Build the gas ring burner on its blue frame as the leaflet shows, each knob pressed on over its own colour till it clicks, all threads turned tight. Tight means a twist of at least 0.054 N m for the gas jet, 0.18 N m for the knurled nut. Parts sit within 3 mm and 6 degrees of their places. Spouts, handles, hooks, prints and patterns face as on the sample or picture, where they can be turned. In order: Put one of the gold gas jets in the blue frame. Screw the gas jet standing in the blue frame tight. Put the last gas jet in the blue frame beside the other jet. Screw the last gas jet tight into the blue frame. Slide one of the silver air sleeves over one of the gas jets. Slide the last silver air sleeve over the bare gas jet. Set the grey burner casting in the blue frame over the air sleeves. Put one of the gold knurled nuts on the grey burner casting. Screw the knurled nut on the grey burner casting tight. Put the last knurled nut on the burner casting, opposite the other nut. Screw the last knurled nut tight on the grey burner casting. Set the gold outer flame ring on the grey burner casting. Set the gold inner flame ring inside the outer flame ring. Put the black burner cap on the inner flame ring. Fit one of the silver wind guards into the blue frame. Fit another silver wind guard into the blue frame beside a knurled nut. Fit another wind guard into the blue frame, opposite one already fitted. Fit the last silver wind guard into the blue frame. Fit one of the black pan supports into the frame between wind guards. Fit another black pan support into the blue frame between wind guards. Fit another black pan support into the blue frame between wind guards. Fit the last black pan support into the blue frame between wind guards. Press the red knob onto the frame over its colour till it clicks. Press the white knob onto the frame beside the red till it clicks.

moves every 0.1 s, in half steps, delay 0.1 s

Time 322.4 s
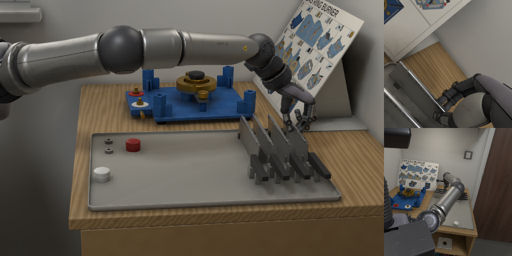C521 R560624578500600500599500512007t513529604i520549605m505548605r492534556e470574541

Rt499500500i500496500m500499500
Rt500499500i500496500m500501500
Rt500502500i499500500m500499500
Rt501508498i499499499m500496499r500500499
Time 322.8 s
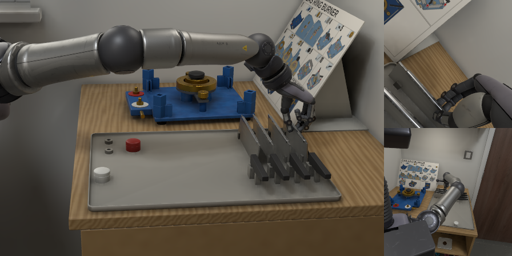C521 R560624578500600500599500512006t513528605i520546605m505547605r492534556e470574541

Rt501513496i499497498m500494497r500500497
R498492501t501513496i499495498m499494497
R498478501i499494498m499493497r500500498
R496454502t501511496r500500498
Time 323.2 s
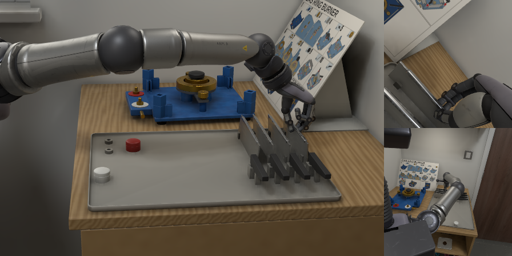C521 R561623578500600500599500512003t513531604i519546605m505546605r492534553e470573541

R495430504r500500498
R491420515r500500498
R484426535500498500500
R476440560m500494497r500500498
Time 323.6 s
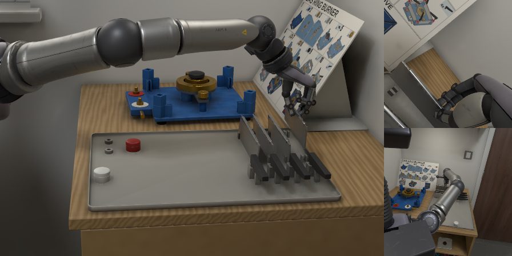C521 R560614579500600500599500512002t513531604i519546605m505546605r492534551e469571542

R466454588
R458460607500498500500e499474539
R454464617500496500500r500501498
R452468622
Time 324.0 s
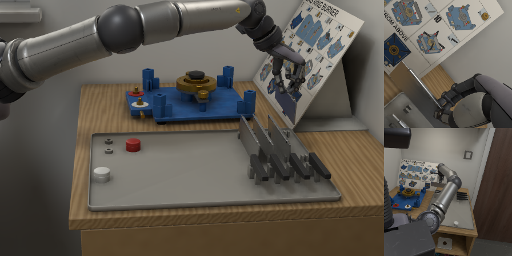C521 R555606593500600500599500514002t513531604i519546605m506546605r492534549e469565547

R453470624500496500500
R451474625
R451478625500496500500r500501499
R451482625e496488578
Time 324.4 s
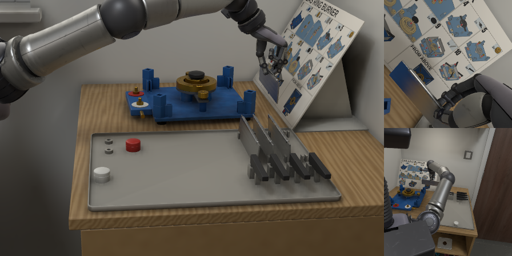C521 R547601614500600500599500516002t513531604i519546605m506546605r492535548e468561558

R451484625502496499500e496494582
R453486624502496499500e493500586
R452486622
R455492615500496500500
